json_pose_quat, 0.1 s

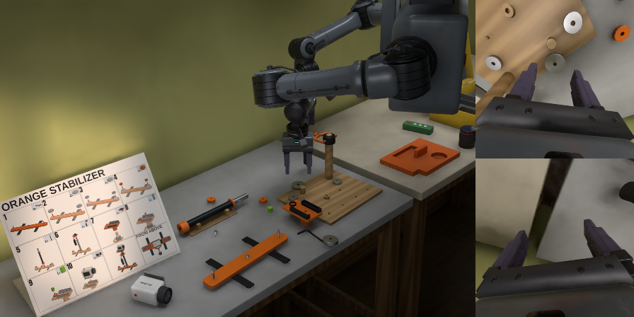R 395 -308 104, 0 0 -100, 0 100 0, 94. L 370 -44 79, 0 0 -100, 98 22 0, 58. Base. Camera -32 1708 1049, 29 -84 -46, -95 -30 -6
{"right": {"position": [0.395, -0.308, 0.104], "rotation": [0.000, 0.000, -1.000, 0.000], "gripper": 0.094}, "left": {"position": [0.370, -0.044, 0.079], "rotation": [0.000, 0.626, 0.780, 0.002], "gripper": 0.058}, "base": [0.000, 0.000, 0.000]}

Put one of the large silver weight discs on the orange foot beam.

{"right": {"position": [0.395, -0.309, 0.104]}, "left": {"position": [0.371, -0.045, 0.077], "rotation": [0.001, 0.626, 0.780, 0.001]}}
